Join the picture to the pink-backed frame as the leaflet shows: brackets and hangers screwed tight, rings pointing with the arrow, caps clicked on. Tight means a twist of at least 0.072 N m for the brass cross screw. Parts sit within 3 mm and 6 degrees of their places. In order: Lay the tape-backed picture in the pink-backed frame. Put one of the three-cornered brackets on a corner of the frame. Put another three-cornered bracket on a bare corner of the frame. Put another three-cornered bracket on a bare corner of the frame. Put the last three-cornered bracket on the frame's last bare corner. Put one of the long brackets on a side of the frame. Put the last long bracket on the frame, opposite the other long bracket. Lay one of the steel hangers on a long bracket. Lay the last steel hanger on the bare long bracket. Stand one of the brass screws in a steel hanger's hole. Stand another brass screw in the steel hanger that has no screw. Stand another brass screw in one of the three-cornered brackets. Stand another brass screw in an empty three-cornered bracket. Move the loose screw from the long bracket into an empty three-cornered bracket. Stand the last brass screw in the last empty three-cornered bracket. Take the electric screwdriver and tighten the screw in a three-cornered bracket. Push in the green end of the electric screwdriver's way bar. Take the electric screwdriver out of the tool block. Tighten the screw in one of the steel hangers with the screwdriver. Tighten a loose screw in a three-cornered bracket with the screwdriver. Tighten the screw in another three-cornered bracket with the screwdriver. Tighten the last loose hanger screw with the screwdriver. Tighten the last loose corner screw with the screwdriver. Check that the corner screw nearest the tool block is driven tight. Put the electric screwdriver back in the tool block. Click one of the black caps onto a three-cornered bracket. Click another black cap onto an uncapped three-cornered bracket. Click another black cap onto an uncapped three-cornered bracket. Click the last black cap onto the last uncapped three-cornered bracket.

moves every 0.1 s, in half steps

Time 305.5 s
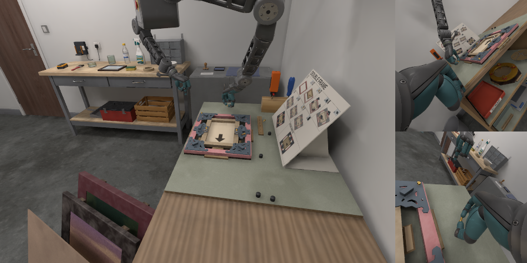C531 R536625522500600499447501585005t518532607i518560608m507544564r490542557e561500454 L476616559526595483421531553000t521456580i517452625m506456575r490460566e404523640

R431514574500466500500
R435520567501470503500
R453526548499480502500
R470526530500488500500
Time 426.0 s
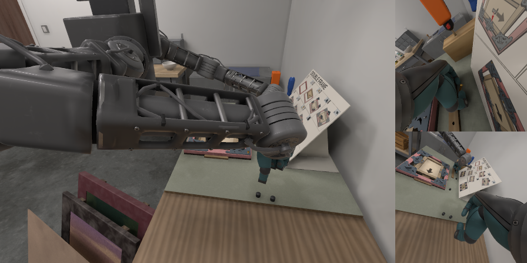C531 R537587341500600501553500585009t517529606i517565608m506543574r490540566e445514294 L582636491498600499497499400009t518470606i518436608m506457574r490460566e511568519

hold
Li501505500
Li500505500
Lt500499500i500505500
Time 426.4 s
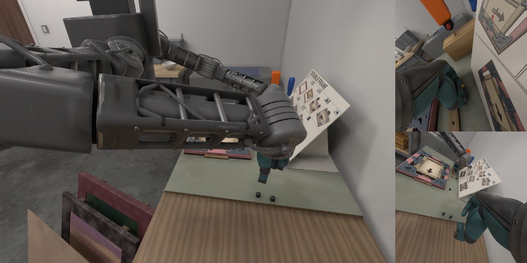C531 R537587341500600501553500585009t517529606i517565608m506543574r490540566e445514294 L582636491498600499497499400001t518466606i518442608m506457574r490460566e511568519

Lt500503500i500505500
Lt500504500i501505500
Lt500502500i501503499
Lt500497499i500502498m500499500r500500499
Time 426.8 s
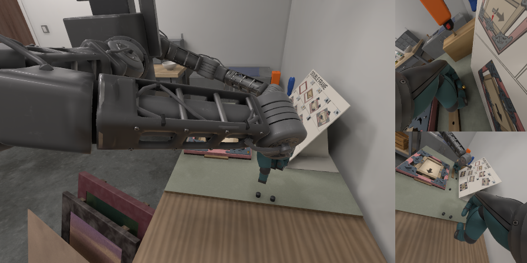C531 R537587341500600501553500585009t517529606i517565608m506543574r490540566e445514294 L582636491498600499497499400001t518468606i519447608m506457574r490460566e511568519

Lt500496500i500503499m500499501r500500501
Lt500496500i500502500r500500501
Lt500496501i500502501m500500501
Lt500496500
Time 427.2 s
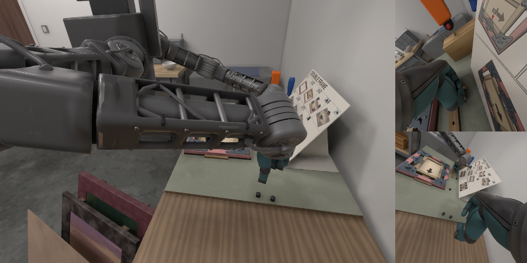C531 R537587341500600501553500585009t517529606i517565608m506543574r490540566e445514294 L582636491498600499497499400000t518463607i519448608m506457574r490460566e511568519

L500502500t500496500
L500504500t500499498i500503498m500500499r500500499
Lt500497498i501505497m500500497r500500497
hold
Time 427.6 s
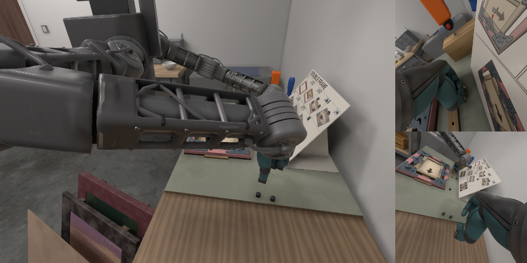C531 R537588341500600501553500585009t517529606i517565608m506543574r490540566e445514294 L582637491498600499497499400000t518463606i519449608m506457572r490460565e511568519

Lm500500497r500500497
Lm500500497r500500497
hold
L499502497500502500500m500500497r500500497
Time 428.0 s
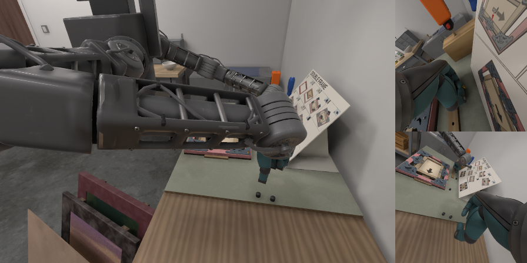C531 R537588341500600501553500585009t517529606i517565608m506543574r490540566e445514294 L582637491498600499497499400000t518463606i519449608m506456569r490460561e511568519

hold
Lm500500497r500499497
hold
hold
Lm500499498r500499499
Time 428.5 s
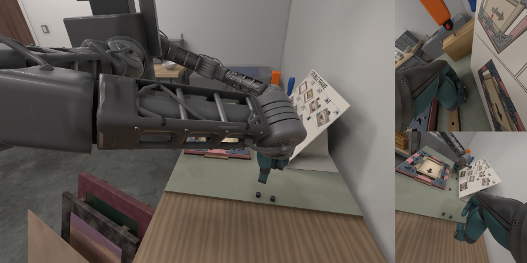C531 R537588341500600501553500585009t517529606i517565608m506543574r490540566e445514294 L582637491498600499497499400000t518463606i519449608m506456565r490458557e511569519

hold
hold
L498496499
L498488499
L495478504
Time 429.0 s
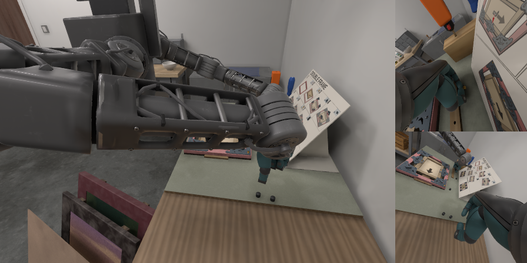C531 R537588340499600501553500585009t517529606i517565608m506543574r490540566e445514294 L581635491498600499496499400000t518463606i519449608m506455564r490458557e511568519

L488472514t501495498
L473468533501502503500
L455468552501504506500
L440476571502504508500
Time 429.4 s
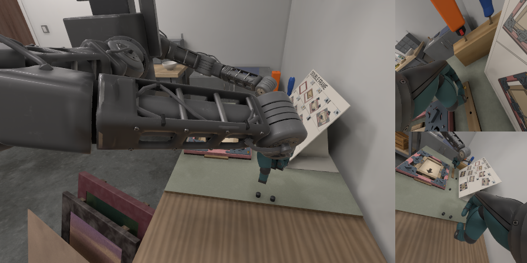C531 R537587341500600501553500585009t517529606i517565608m506543574r490540566e445514294 L575628498496600500494499400000t518463607i519449608m506455564r490458557e508567529

L429488580500504510500e451490590
L426496585500506510500e444488590
L426502585500506510500e441486583
L430512578502506511500e442488572
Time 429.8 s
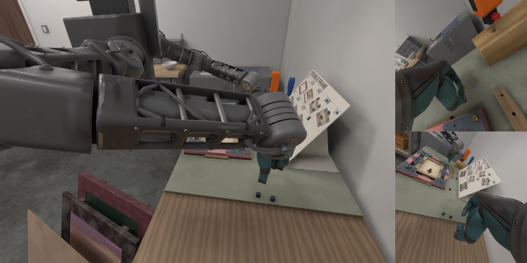C531 R537588341500600501553500585009t517529606i517565608m506543574r490540566e445514294 L559628516490599500491499400000t518463607i519449608m506455564r490458557e496565548

L438520569500506510500e446488558
L454526551500504507500
L470522533501502506500
L485514514
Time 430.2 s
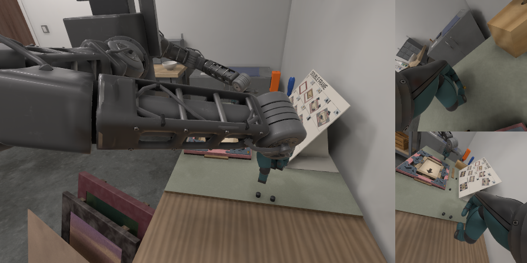C531 R537588341500600501553500585009t517529606i517565608m506543574r490540566e445514294 L550632526485599502488500401000t518463607i519449608m506455564r490458557e487563556

L498504503
hold
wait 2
L500502500
L500504500
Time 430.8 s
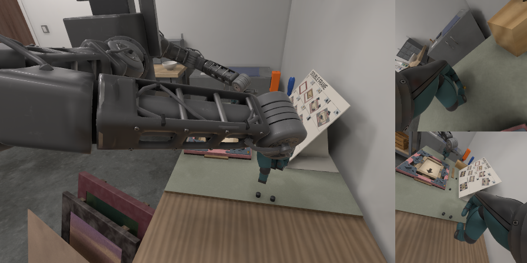C531 R537587341500600501553500585009t517529606i517565608m506543574r490540566e445514294 L550633526485599502488500401000t518463607i519449608m506455564r490458557e487564557

L500506500498500499500
L502508501
L502510501
L500510500
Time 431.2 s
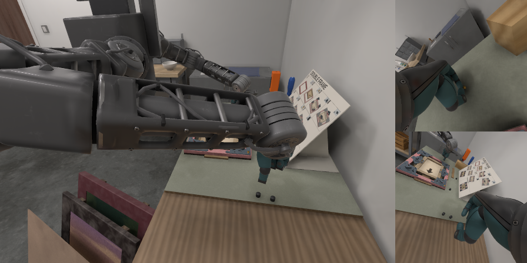C531 R537588341500600501553500585009t517529606i517565608m506543574r490540566e445514294 L551634526485599501488499401000t518463607i519449608m506455564r490458557e487564557

L498510499
L500510500
L500500500
hold
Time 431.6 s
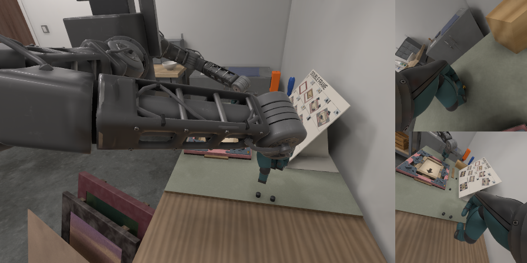C531 R537588341500600501553500585009t517529606i517565608m506543574r490540566e445514294 L550635526486599501488499401000t518463607i519449608m506455564r490458557e487565556

hold
hold
hold
hold
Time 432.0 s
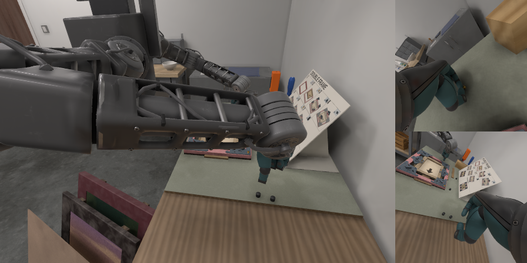C531 R537587341500600501553500585009t517529606i517565608m506543574r490540566e445514294 L550635526485599501488499401000t518463607i519449608m506455564r490458557e487564556

Lt500496498
Lt500498499i501502499
Lt500501500i500499500
Lt500503500i499498500
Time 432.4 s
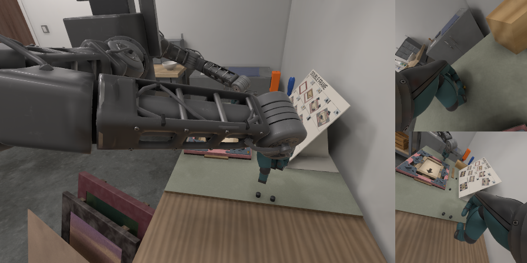C531 R537587341500600501553500585009t517529606i517565608m506543574r490540566e445514294 L550635526485599501488499401000t518463607i519448608m506455564r490458557e487564556

Lt500505501i499495500
Lt500510501i498487500m500500502r500501503
Lt500505500m500499504r500501505
Lm500500505r500501506
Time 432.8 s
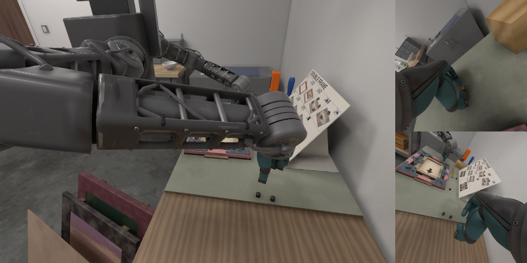C531 R537587341500600501553500585009t517529606i517565608m506543574r490540566e445514294 L550635526485599501488499401010t518471607i518436608m506455567r490459561e487564556

Lm500500506r500501505
Lm500501505
Lm500501504r500501502
Lm500500502
Lm500500502r500500501
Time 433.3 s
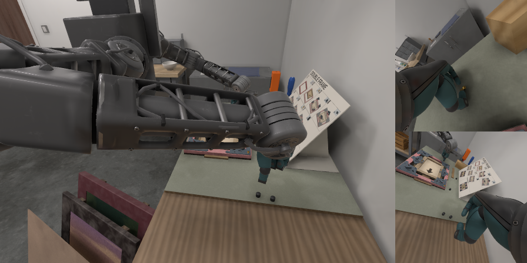C531 R537587341500600501553500585009t517529606i517565608m506543574r490540566e445514294 L550635526485599501488499401010t518470607i517435608m506456574r490460566e487564556

Lm500500501
hold
L500494500
L500486500
L500472500
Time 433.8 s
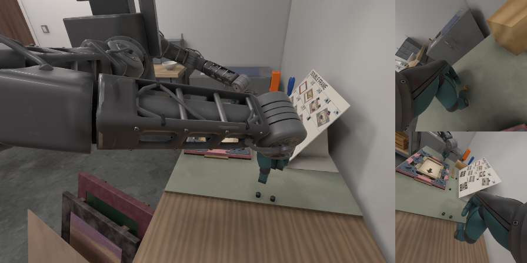C531 R537587341500600501553500585009t517529606i517565608m506543574r490540566e445514294 L550633526486599501488499401010t518470607i517435608m506456574r490460566e487564557

L500458500
L500452500
L500452500
L501466498
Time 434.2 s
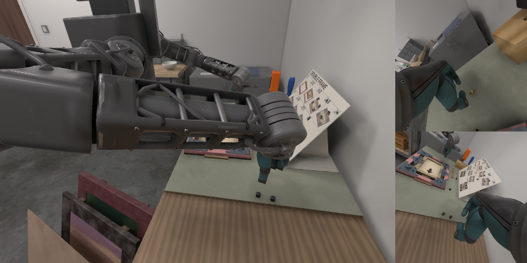C531 R537588341500600501553500585009t517529606i517565608m506543574r490540566e445514294 L550624526486599501488499401010t518470607i517435608m506456574r490460566e486561558

L500484500
hold
hold
hold
B500501498
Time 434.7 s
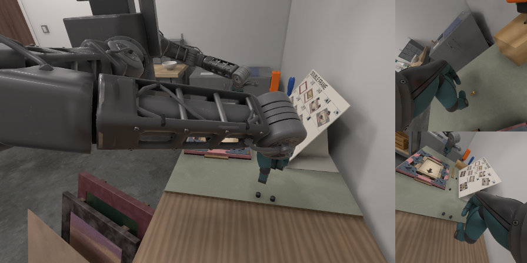C531 R537587341500600501553500585009t517529606i517565608m506543574r490540566e445514294 L550623526486599501488499401010t518470607i517435608m506456574r490460566e486561559

B502509488
B506522471
B510537454
B511547442
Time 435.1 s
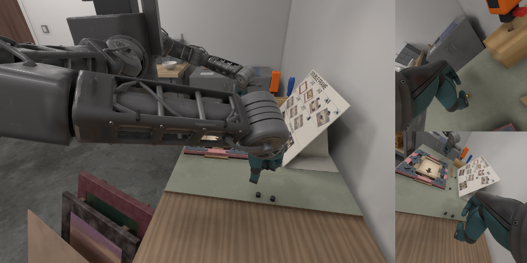C531 R532587341500600501559500581009t517529606i517565608m506543574r490540566e437514301 L558623525486599502481499402010t518470607i517435608m506456574r490460566e497561563

B510551437
B507547440
B504538452
B501524469
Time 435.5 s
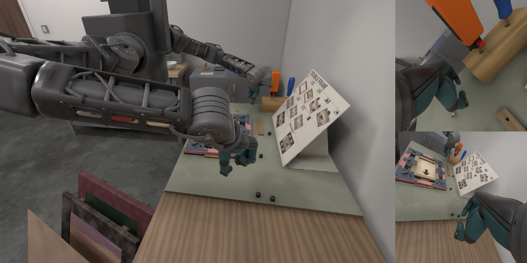C531 R518588347500600501571499570009t517529606i517565608m506543574r490540566e417514323 L574623524486599505465499407010t518470607i517435608m506456574r490460566e520561570

B500510488
hold
hold
hold
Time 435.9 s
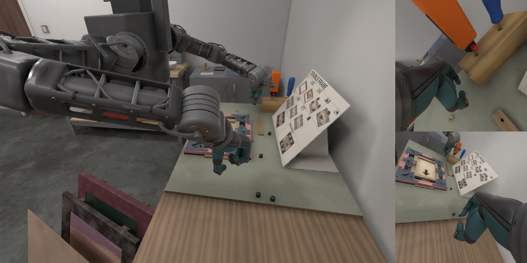C531 R516587347500600501573500568009t517529606i517565608m506543574r490540566e415514326 L576623523486599505463499407010t518470607i517435608m506456574r490460566e523561571

hold
hold
hold
L496496499498510499500
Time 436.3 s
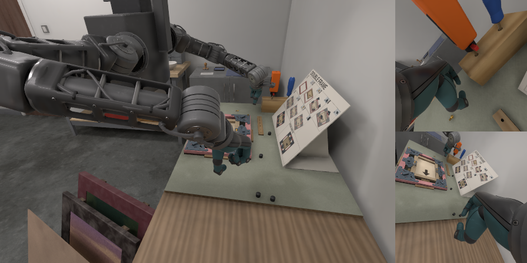C531 R516587347500600501573500569009t517529606i517565608m506543574r490540566e415514326 L576623523486599505463499407010t518470607i517435608m506456574r490460566e523561571

L490492500498520496500
L488490504499530494500
L486492503497534493500
L487496501495538494500
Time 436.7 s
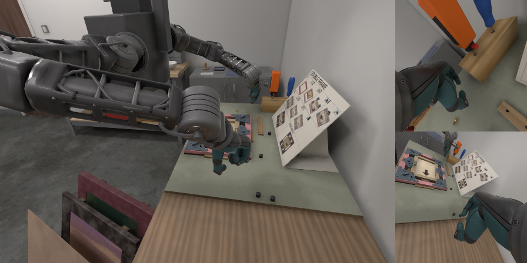C531 R516587347500600501573500569009t517529606i517565608m506543574r490540566e415514326 L574621523491599505446499416010t518470607i517435608m506456574r490460566e519558577

L487498501495540494500
L487498501495540494500
L486498503493540496500
L486498503493538496500
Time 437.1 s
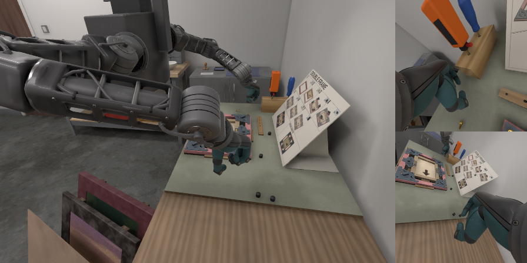C531 R516587347500600501573500569009t517529606i517565608m506543574r490540566e415514326 L572621523496600503424499435010t518470607i517435608m506456574r490460566e512554585

L488500504493538496500
L487500501493540496500
L489500502493540496500
L488502504492538497500
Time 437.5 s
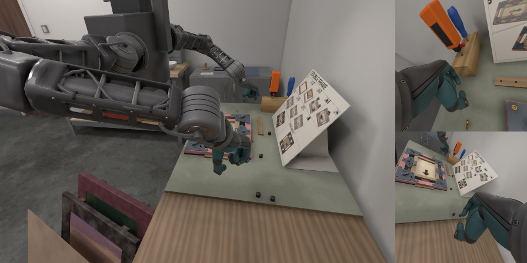C531 R516587347500600501573500569009t517529606i517565608m506543574r490540566e415514326 L569620524500600499409499459010t518470607i517435608m506456574r490460566e504548592

L488502504491538499500
L486502503491540499500
L488502504492540497500
L488504504491538499500
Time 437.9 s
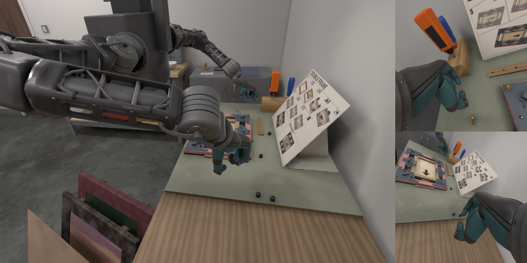C531 R516587347500600501573500569009t517529606i517565608m506543574r490540566e415514326 L567621524500600494401499486010t518470607i517435608m506456574r490460566e496542597

L489504502491538499500
L491502503493540500500
L491502503492540502500
L489504502492540502500
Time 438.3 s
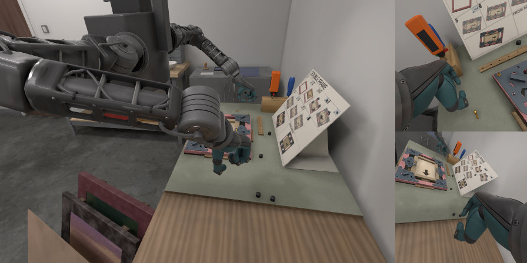C531 R516587347500600501573500569009t517529606i517565608m506543574r490540566e415514326 L564621524497599488401499515010t518470607i517435608m506456574r490460566e490537600

L489506502492538502500
L489506502493538503500
L491506503492540504500
L492506502492540504500
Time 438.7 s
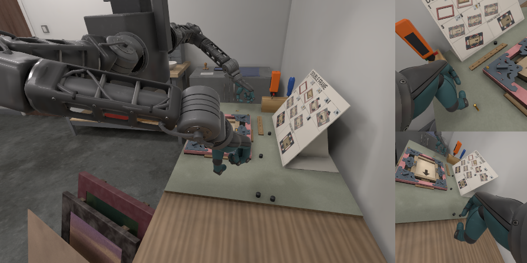C531 R516587347500600501573500569009t517529606i517565608m506543574r490540566e415514326 L562623524491598484409499542010t518470607i517435608m506456574r490460566e488535601

L493508503493540503500
L492508502493540503500
L492508502492540504500
L493508500494540505500
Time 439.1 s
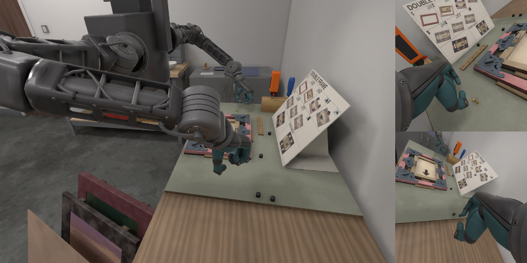C531 R516587347500600501573500569009t517529606i517565608m506543574r490540566e415514326 L560624525484597482424500565010t518470607i517435608m506456574r490460566e489536601

L494508498494540505500
L494508498496540507500
L494510498496540507500
L496510499496540507500
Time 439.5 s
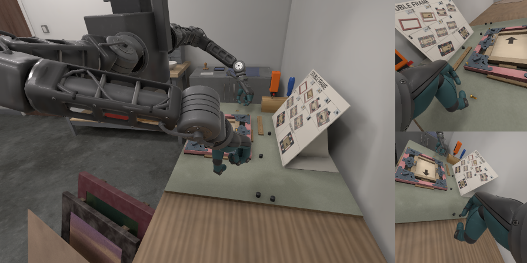C531 R516588347500600501573500569009t517529606i517565608m506543574r490540566e415514326 L558626525476596484446500584010t518470607i517435608m506456574r490460566e494540599

L496510499496540507500e533520484
L496512499498540506500
L498512499498540506500
L498512499497540508500
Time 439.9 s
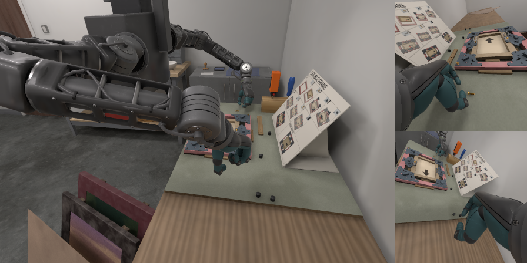C531 R516588347500600501573500569009t517529606i517565608m506543574r490540566e415514326 L557628525468594490472500596010t518470607i517435608m506456574r490460566e500545595

L498512499499538509500
L498512499500538507500
L499514497500538507500
L499514497501534506500
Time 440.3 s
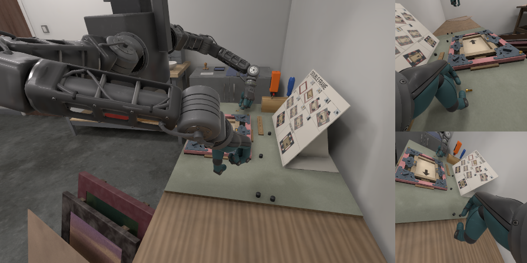C531 R516587347500600501573500569009t517529606i517565608m506543574r490540566e415514326 L557631525461592499499501600010t518470607i517435608m506456574r490460566e508550589

L499512497501526506500
L500508500501516503500
hold
hold
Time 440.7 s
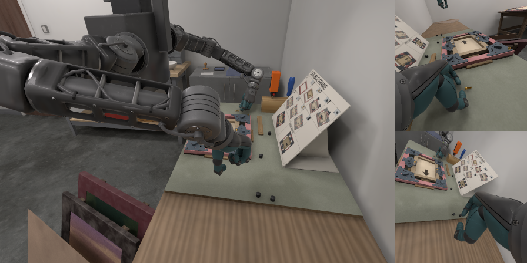C531 R516587347500600501573500569009t517529606i517565608m506543574r490540566e415514326 L557632525459591504512501599010t518470607i517435608m506456574r490460566e512553585

hold
hold
L497500501
L496502499502502501500
L493504500
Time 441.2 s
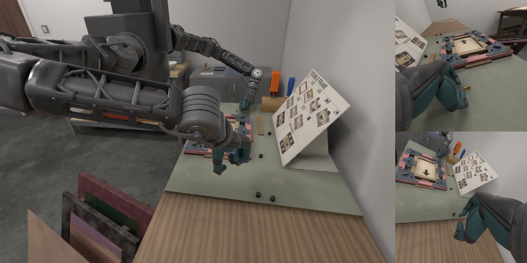C531 R516588347500600501573500569009t517529606i517565608m506543574r490540566e415514326 L556633525459591505513500599010t518470607i517435608m506456574r490460566e512553586

L491504499500504500500
L487504501500504500500
L487504501500506500500
L492504502
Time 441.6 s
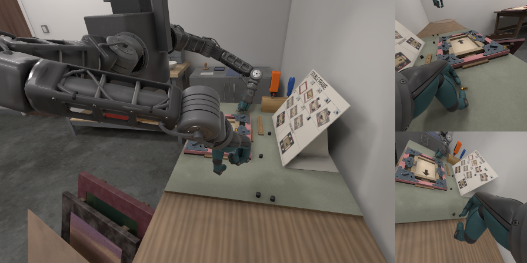C531 R516588347500600501573500569009t517529606i517565608m506543574r490540566e415514326 L554633525459591506516501599010t518470607i517435608m506456574r490460566e511553586

L494506501500504500500
L496508499
L498510499
L500510500
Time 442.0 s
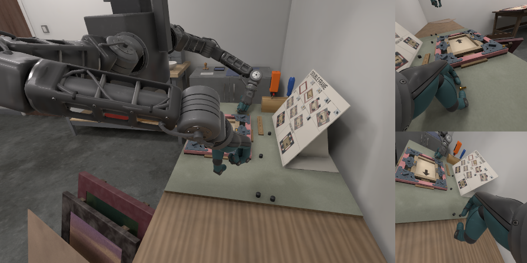C531 R516587347500600501573500569009t517529606i517565608m506543574r490540566e415514326 L553635525460591507517501598010t518470607i517435608m506456574r490460566e511554586

L500510500
L500508500
L500500500t499500500
hold
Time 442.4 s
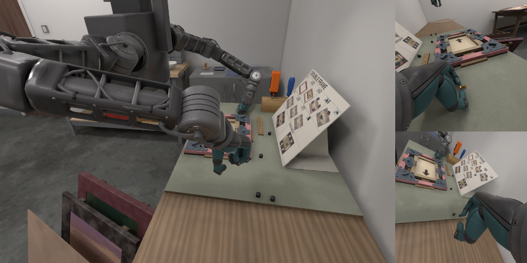C531 R516588347500600501573500569009t517529606i517565608m506543574r490540566e415514326 L553636525460591507517501598010t518470607i517435608m506456574r490460566e512554585

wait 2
Li500501500
hold
Lt500497500i501504500
Lt500495500i501505500
Li501505500
L498502499i500505500
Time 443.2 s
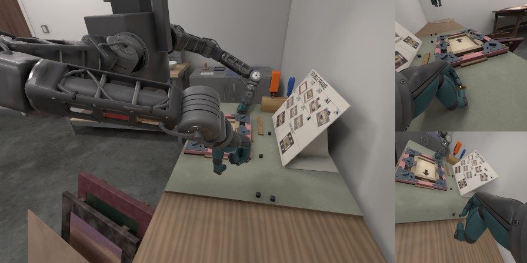C531 R516588347500600501573500569009t517529606i517565608m506543574r490540566e415514326 L553636525460591507517500598004t518467607i518440608m506456574r490460566e512554585

Li500505500
Lt499498500i500505500
Lt500497500i501505500
Lt500497500i501505500
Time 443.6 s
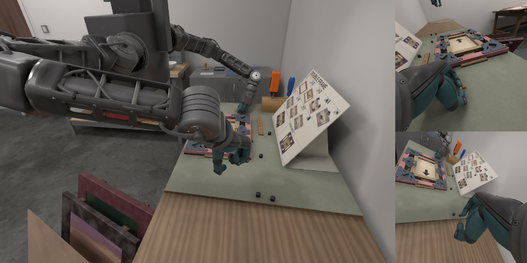C531 R516587347500600501573500569009t517529606i517565608m506543574r490540566e415514326 L553636525460591507517501598000t518465607i519445608m506456574r490460566e512554585

Lt500500499i500502499
Lt500497497i500503497m500500497r500500497
L499502502
Lt500497499i500503499m500500497r500500497
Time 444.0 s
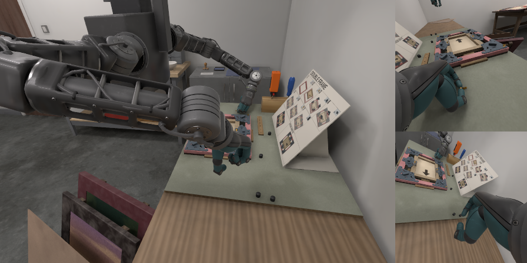C531 R516587347500600501573500569009t517529606i517565608m506543574r490540566e415514326 L553636525460591507517501598000t518465605i519446607m506456572r490460564e512554585

Lm500500497r500500497
Lm500500497
Lr500499498
hold
Lm500500499
